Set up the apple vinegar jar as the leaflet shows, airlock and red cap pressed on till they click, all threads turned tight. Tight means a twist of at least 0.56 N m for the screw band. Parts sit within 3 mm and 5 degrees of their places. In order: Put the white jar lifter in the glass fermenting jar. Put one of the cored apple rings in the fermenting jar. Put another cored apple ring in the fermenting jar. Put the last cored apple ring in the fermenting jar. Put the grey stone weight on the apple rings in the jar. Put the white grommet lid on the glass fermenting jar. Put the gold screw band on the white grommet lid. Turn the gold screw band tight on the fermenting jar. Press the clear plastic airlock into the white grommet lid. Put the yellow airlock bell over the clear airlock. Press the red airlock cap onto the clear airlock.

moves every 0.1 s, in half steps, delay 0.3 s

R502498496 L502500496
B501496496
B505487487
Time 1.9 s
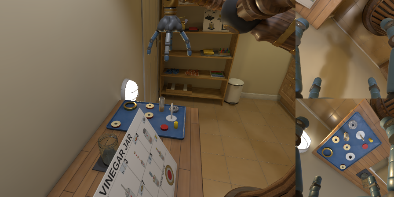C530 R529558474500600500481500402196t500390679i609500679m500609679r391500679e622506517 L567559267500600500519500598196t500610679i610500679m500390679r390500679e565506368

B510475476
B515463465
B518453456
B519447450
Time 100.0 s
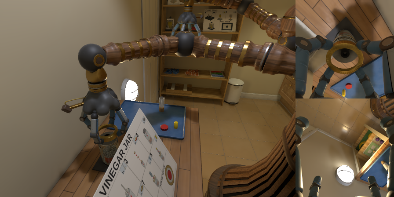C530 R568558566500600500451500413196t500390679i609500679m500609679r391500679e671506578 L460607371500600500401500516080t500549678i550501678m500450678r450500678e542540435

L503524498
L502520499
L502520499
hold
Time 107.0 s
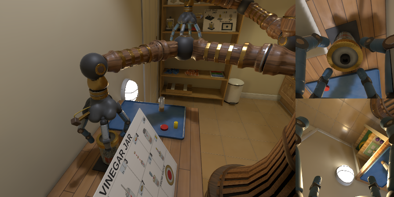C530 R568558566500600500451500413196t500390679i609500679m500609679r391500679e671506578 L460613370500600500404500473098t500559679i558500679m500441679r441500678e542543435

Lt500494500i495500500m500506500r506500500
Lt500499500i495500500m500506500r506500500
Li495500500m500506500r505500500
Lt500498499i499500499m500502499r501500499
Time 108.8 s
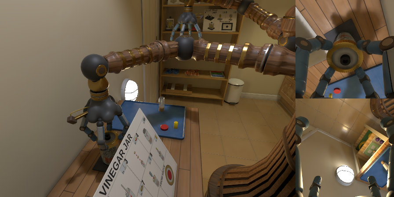C530 R569558566500600500451500413196t500390679i609500679m500609679r391500679e671506578 L461613370499600500400499494079t500550678i549500678m500451678r450500678e542544435

L502520499499596498500e500510500
L502520499499596498500e500508500
L503518501502596499500
L502518499502596499500
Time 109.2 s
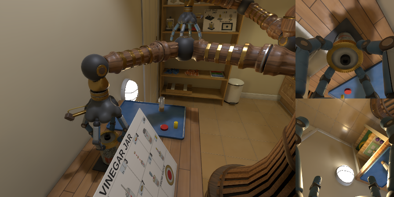C530 R569558566500600500451500413196t500390679i609500679m500609679r391500679e671506578 L460614370499600500403499523079t500550678i549500678m500451678r450500678e542544435

L502518499500596500500e500516500
L503518501500596500500e501508502
L503518501500596500500e500510500
L502518499500596500500e500510500
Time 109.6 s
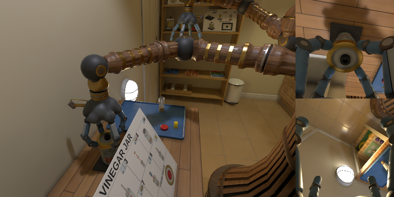C530 R569558566500600500451500413196t500390679i609500679m500609679r391500679e671506578 L460614370500600500442500581079t500549678i549499678m500451678r450500678e542545435

L502518499499596498500e499514498
L502516499499596498500e499516498
L503516498502596499500e498514497
L503516498502596499500e498512497
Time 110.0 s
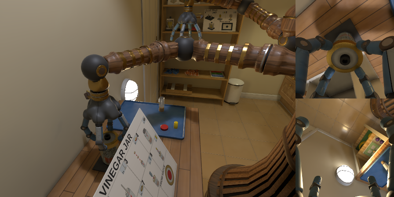C530 R569558566500600500451500413196t500390679i609500679m500609679r391500679e671506578 L460614370499600500510500599079t500549678i549499678m500451678r450500678e542544435

L502516499500590500500e500508500
L502516499500574500500e500506500
L502518499500552500500
L502522499502526499500
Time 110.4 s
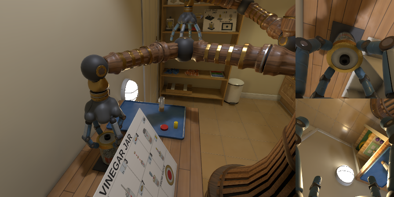C530 R569558566500600500451500413196t500390679i609500679m500609679r391500679e671506578 L460614370500600500574500568079t500549678i549499678m500450678r450500678e542545435

L502528499
L502532499
L502536499500504500500
L502536499499516498500
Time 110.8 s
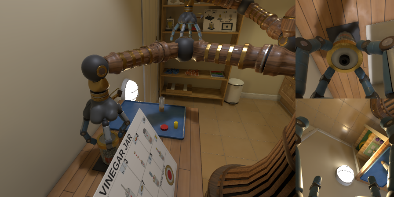C530 R569558566500600500451500413196t500390679i609500679m500609679r391500679e671506578 L460614370499600500594501534079t500549678i549499678m500450678r450500678e542545435

L502534499501528497500
L501534497502538499500
L502534499502544499500e500512500
L502534499502546499500
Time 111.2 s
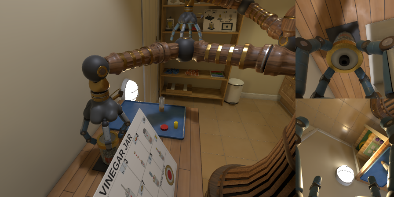C530 R569558566500600500451500413196t500390679i609500679m500609679r391500679e671506578 L461614371499600499596501529079t500548678i549499678m499450678r450499678e542546435

L501534497502544499500
L502534496502538499500
L501534497502528499500
L502534499502516499500
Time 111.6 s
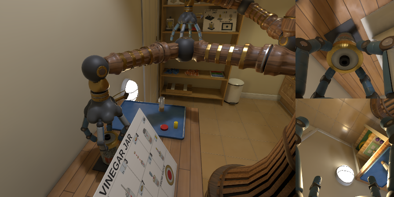C530 R569558566500600500451500413196t500390679i609500679m500609679r391500679e670506578 L461615371499600500600501499079t500549678i548497677m497450678r449501678e542546435

hold
hold
hold
L502516499502502499500
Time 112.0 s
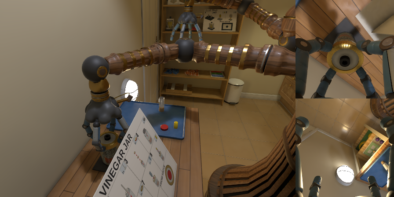C530 R569558566500600500451500413196t500390679i609500679m500609679r391500679e670506578 L461615371499600500598501482079t500549678i547496677m495450678r449502678e542547435

L502500499502500499500t500479493i472503490m503531489r531498489
L503498498502500499500t500493498i490501497m501511497r511500497e497490499
Lt500500499i500499500m499500500r500501500e498494497
Lt500501500i500499500m499499500r499500500
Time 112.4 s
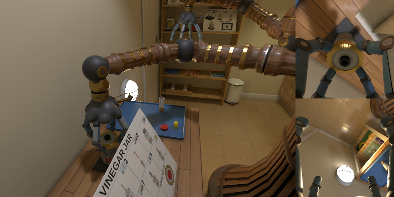C530 R569558566500600500451500413196t500390679i609500679m500609679r391500679e670506578 L461614371499600499598501482079t500549678i547497677m496450678r449502678e542547435

Lt500501500i501499500m499499500r499500500
Lt500502500i501500500m500499500r499500500
Lt500505500i506500500m501494500r495500500
Lt500506500i509502500m503493500r494499500
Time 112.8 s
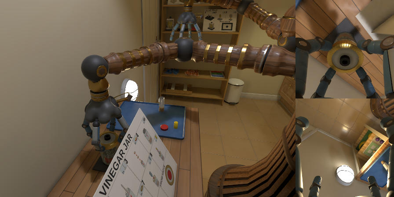C530 R568558566500600500451500413196t500390679i609500679m500609679r391500679e671506578 L461614371499600500598501482083t500551678i549497678m496448678r447502678e542545436

Li507503501m504493500
Lm503497500r499499500
Lt500501500i502501501
Li501501500m501501500
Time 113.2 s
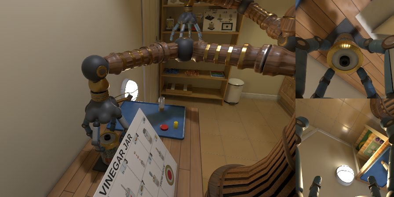C530 R568558566500600500451500413196t500390679i609500679m500609679r391500679e671506578 L461614371500600500598500482093t500556678i554497678m497444679r443501678e542545436

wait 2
L499496496
L498494494500496500500
L499496496500474500500
L501498497500452500500
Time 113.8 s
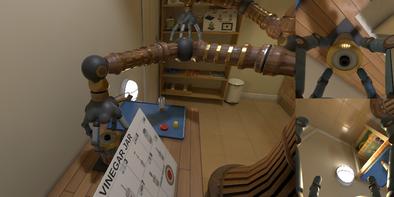C530 R568558566500600500451500413196t500390679i609500679m500609679r391500679e671506578 L461614370500600500598500482098t500558678i559500679m500441679r441501678e542545436

L502500499500444500500e499500498
L502500499500446500500
L502498499500466500500
hold
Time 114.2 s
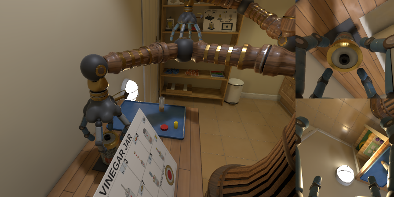C530 R568558566500600500451500413196t500390679i609500679m500609679r391500679e671506578 L460614370500600500600500506098t500558678i559500679m500441679r441501678e542546435

hold
Lt500498500i498500500m500502500r502499500
Lt500496500i496500500m500505500r504499500
hold
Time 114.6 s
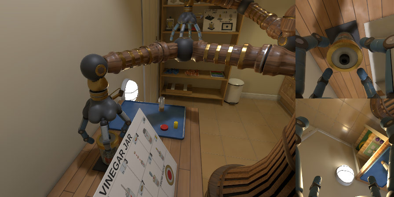C530 R568558566500600500451500413196t500390679i609500679m500609679r391500679e671506578 L460613370500600500596500527098t500558678i559500679m500441679r441501678e542545435

Lt500496500i496500500m500505500r504500500
Lt500496500i496500500m500504500r504500500
Lt500496500i496500500m500504500r504500500
Lt500496500i496500500m500504500r504500500
Lt500501500i496500500m500499500r504500500
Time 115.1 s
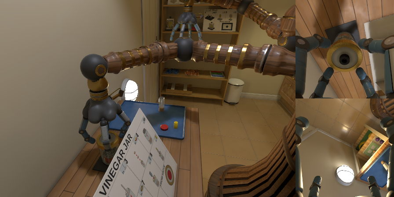C530 R568558566500600500451500413196t500390679i609500679m500609679r391500679e671506578 L460613370500600500596500526089t500554678i555500679m500446679r445500678e542545435

Lt500500501i499500500m500501500r500501500
Lt500490497i486500496m500516496r514500496
Lt500479493i471500489m500531489r529500489
Lt500472489i461500483m500540483r540500483
L502502496
L502510496r537500484
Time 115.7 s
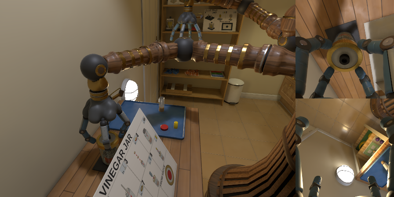C530 R568558566500600500451500413196t500390679i609500679m500609679r391500679e671506578 L460613370500600500597500526083t500551679i551500679m500449679r448500679e542545435

L501520497
L501530497m499537484
L501538497
L501540497
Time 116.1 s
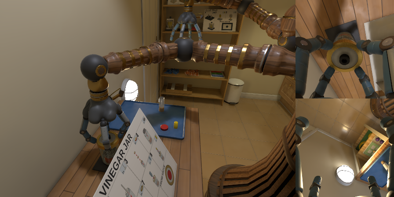C530 R569558566500600500451500413196t500390679i609500679m500609679r391500679e671506578 L460614370500600500597500526079t500549678i549500678m501451678r451500678e542546435

hold
hold
hold
L502536496501508497500
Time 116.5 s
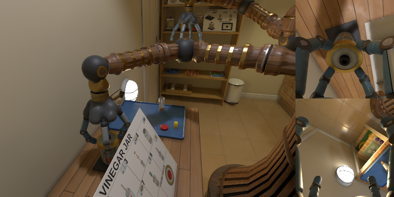C530 R569558566500600500451500413196t500390679i609500679m500609679r391500679e671506578 L460614370499600500597501526079t500549678i549500677m500451678r450500677e542547435

L502536496501518497500e499512498
L502536496501528497500
L502536496502534499500
L502536496502532499500
